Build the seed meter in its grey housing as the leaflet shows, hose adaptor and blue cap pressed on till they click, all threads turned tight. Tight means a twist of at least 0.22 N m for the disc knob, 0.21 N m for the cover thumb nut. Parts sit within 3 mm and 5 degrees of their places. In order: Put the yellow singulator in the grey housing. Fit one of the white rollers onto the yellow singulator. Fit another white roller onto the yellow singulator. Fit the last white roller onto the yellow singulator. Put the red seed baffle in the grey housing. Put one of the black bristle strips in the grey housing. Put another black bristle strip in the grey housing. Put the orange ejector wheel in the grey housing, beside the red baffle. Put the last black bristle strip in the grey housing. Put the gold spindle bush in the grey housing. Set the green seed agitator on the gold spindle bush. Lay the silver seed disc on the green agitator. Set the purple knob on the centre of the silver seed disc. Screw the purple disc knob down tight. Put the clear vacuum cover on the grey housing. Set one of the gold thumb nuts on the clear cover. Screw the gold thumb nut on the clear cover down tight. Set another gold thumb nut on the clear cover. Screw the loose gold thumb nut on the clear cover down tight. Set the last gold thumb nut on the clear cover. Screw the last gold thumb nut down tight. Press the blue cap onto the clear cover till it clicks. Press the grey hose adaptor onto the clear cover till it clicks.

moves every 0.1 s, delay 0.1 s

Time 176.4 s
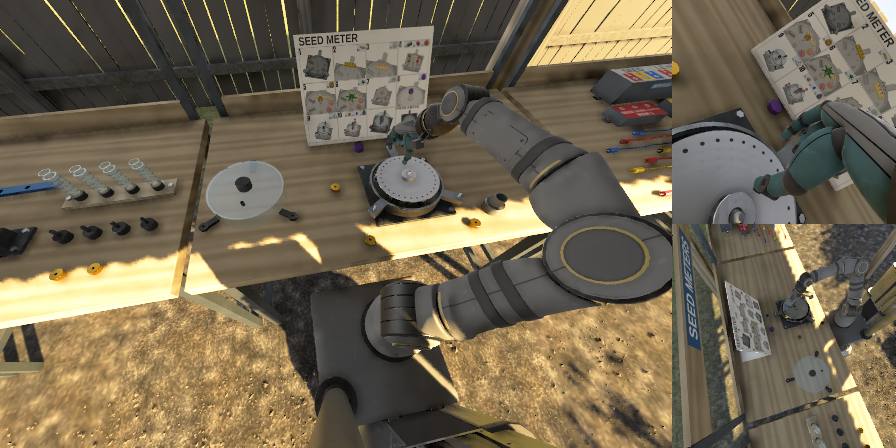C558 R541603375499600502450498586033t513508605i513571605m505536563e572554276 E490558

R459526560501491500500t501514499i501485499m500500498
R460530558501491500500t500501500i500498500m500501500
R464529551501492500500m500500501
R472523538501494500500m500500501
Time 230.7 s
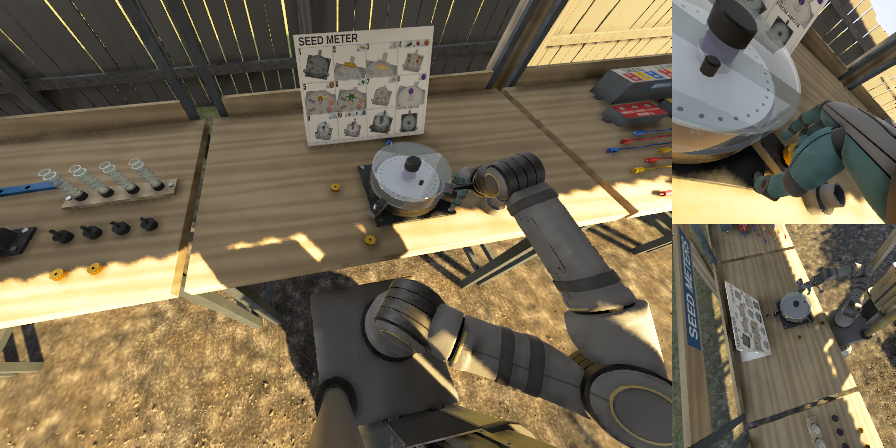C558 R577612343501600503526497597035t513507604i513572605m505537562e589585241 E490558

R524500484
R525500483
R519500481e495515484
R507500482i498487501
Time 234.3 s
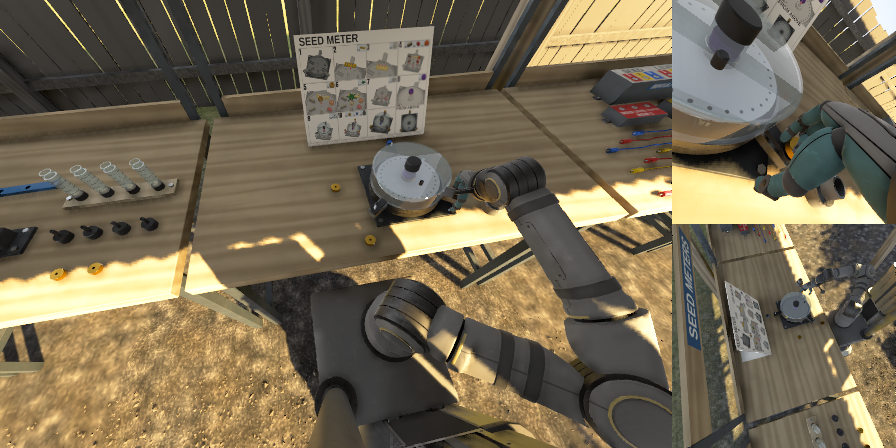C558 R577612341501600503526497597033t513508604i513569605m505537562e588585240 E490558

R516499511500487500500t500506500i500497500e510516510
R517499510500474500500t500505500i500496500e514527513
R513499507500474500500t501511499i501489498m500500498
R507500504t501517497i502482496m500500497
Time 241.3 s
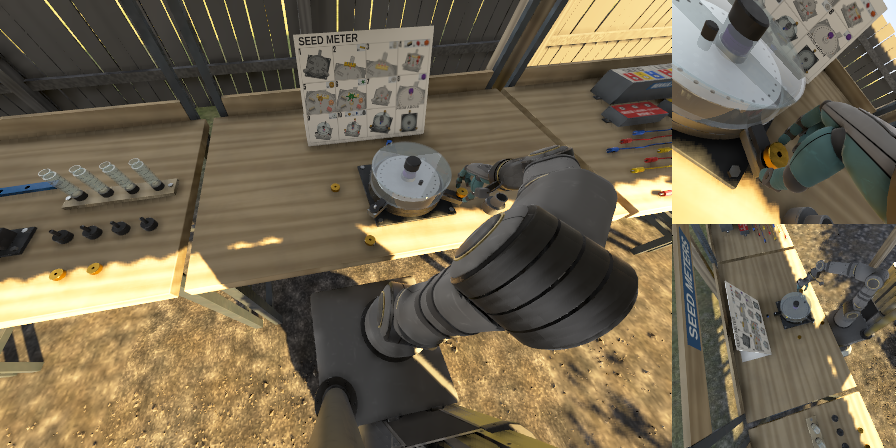C558 R583612346500600503485497599021t512516604i512563605m506536562e538541266 E490558

hold
R500500501500500500500
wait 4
R500501500
R501501500
hold
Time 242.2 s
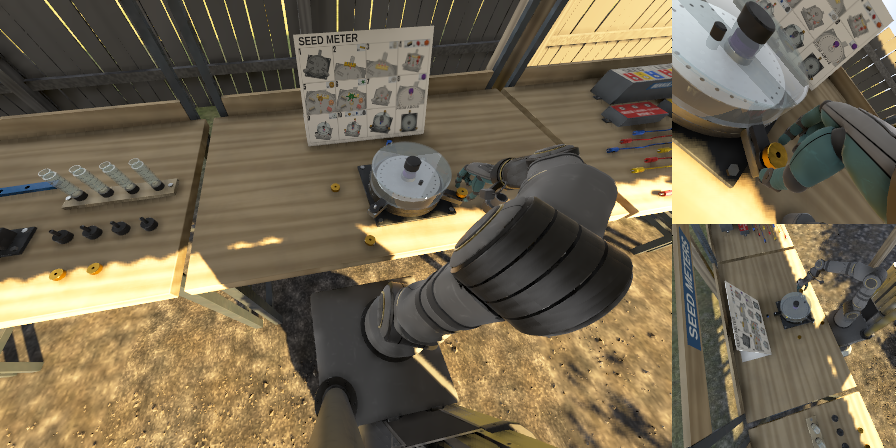C558 R583612346500600503481497598021t512516604i512563605m506536562e538541268 E490558

hold
hold
R499500501500494500500
R499500501499489500500t500503500i500497500
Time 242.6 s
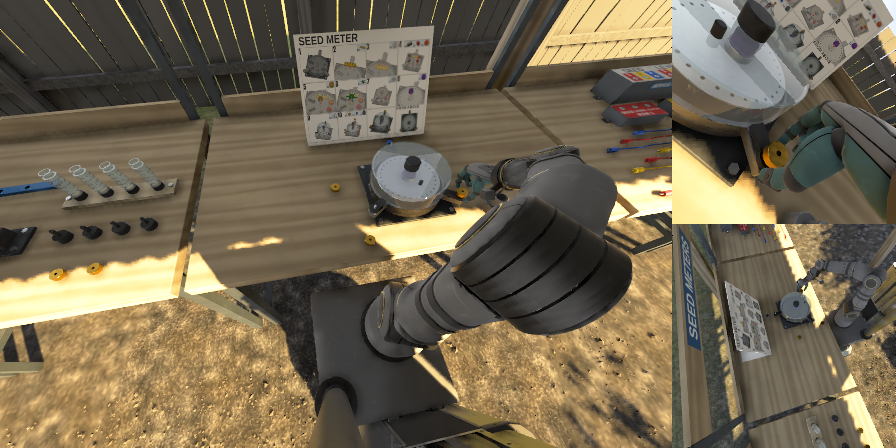C558 R584612346500600503481497598021t512516604i512563605m506536562e539541268 E490558

R499500501499489500500t500505500i500494500
R500500501
R500500501500498500500t500504500i500494500
Rt500504500i500494500
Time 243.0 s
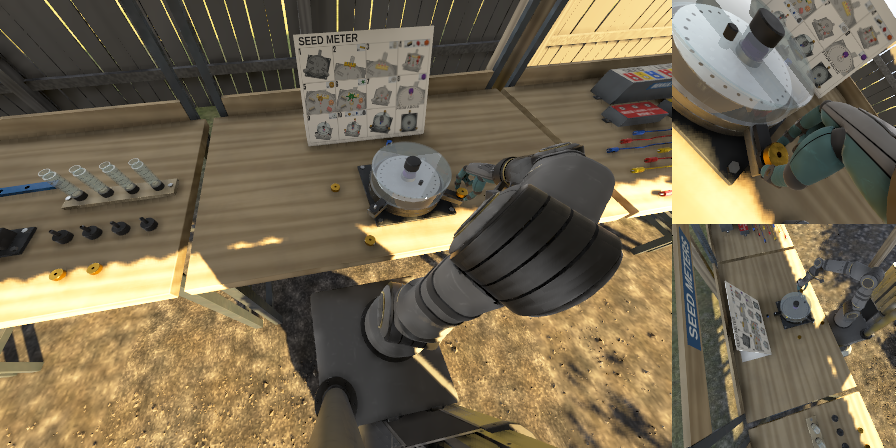C558 R583612346499600502471498596014t513520604i512557606m506536562e539541271 E490558

Rt500502500i500498500
Rt502517495i503482494m500500499
Rt504534485i507467483m500500497
R500500500500501500500t507544473i510458470
R500500500500509500500t506543474m500500497
R500500500500520500500t506544473i510458470m500500497
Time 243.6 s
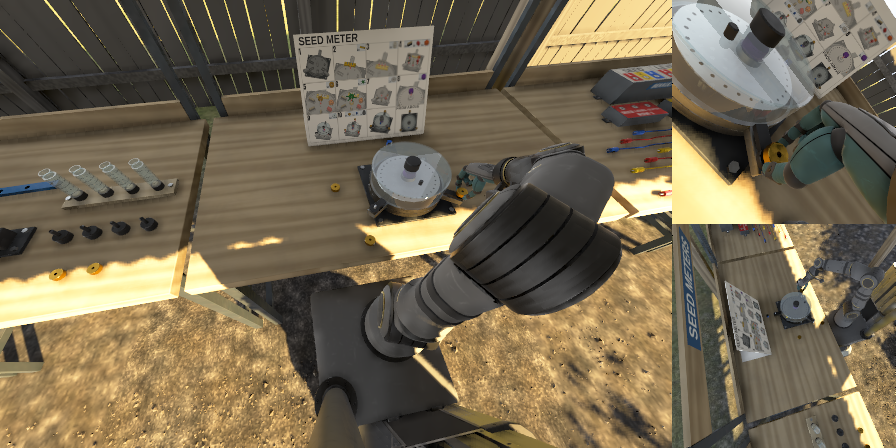C558 R583612346500600502471498596009t513523604i513555605m506536560e539541270 E490558

R500499501500532500500
R500499501500540500500t506542474m500500497e485501472
R500499502501539500500
R500499502501534499500
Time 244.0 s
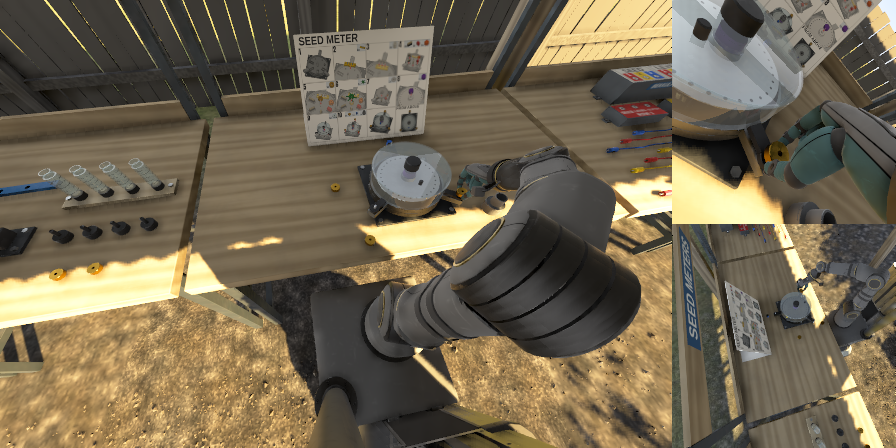C558 R583612346500600502502498600009t512525604i513556605m506536557e537541263 E490558

R500499502501521500500t508542474i510456470m500500498
hold
R501499502500503500500
Rm500501498
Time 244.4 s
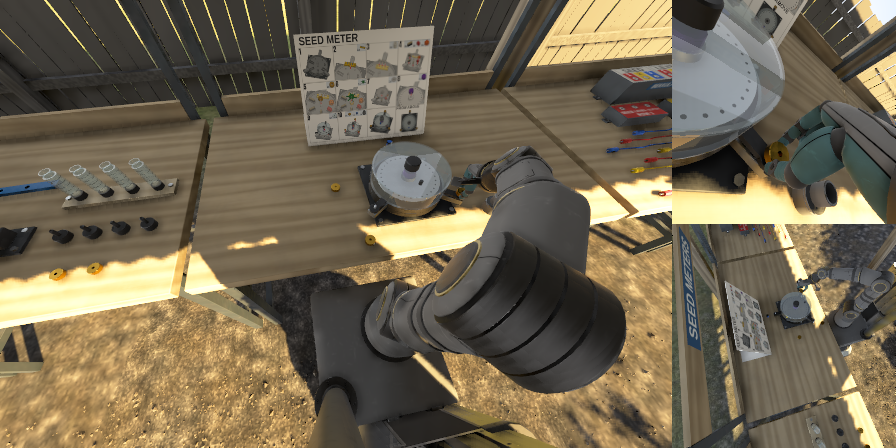C558 R583612346501600503532497595009t511524604i513556605m506536554e532542260 E490558

hold
hold
R500499501500508501500
R500499501500518501500
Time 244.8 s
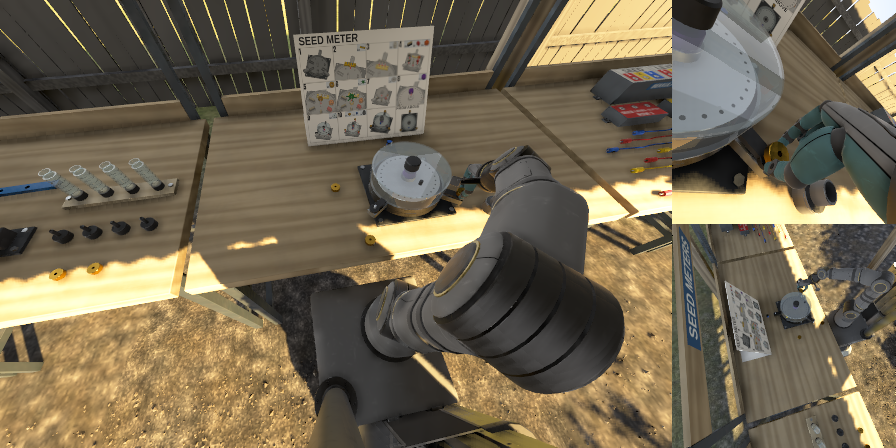C558 R583612346502600502533497595009t512524604i513556605m506537553e532542260 E490558

R500499501500530500500
R500499502500536500500
R500499502500536500500
R501499501501530500500
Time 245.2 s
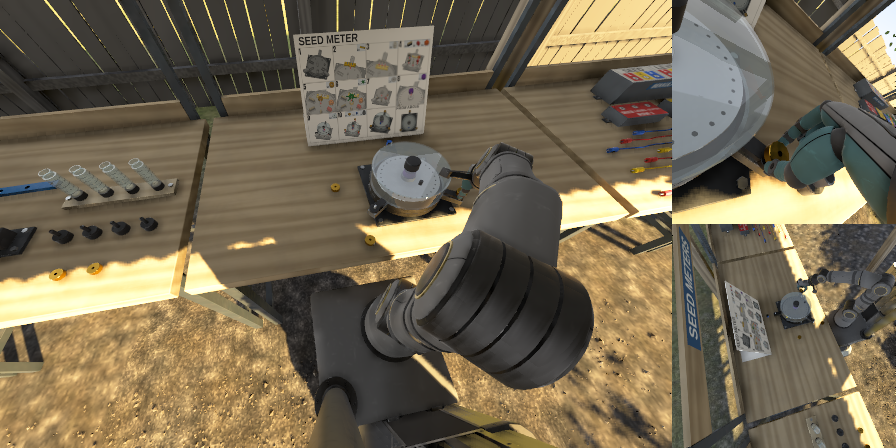C558 R583612346502600502558497582009t512525604i513556605m506537553e527542261 E490558

R501499501501519500500
hold
hold
hold
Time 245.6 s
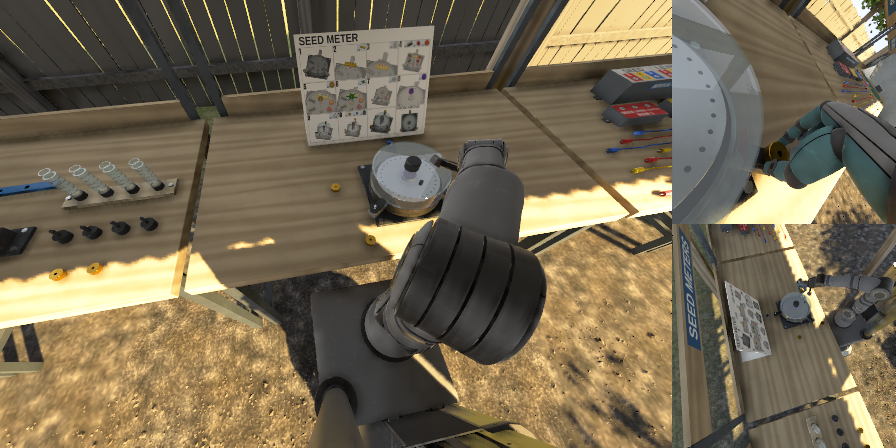C558 R584612346503600502578497563009t512524604i513556605m506537553e524542263 E490558

hold
R500499501500509500500
R500499501500519500500
R500499501500531501500
R500499501500537501500
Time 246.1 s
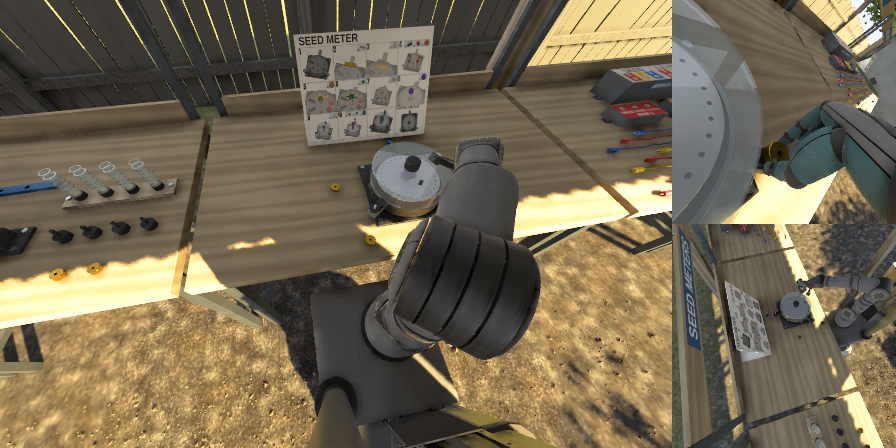C558 R583612346503600501585497552009t512525604i513556605m506537553e523542266 E490558

R501499501500536500500
R501499501500531499500
R500499501501519499500
R501499501501510500500
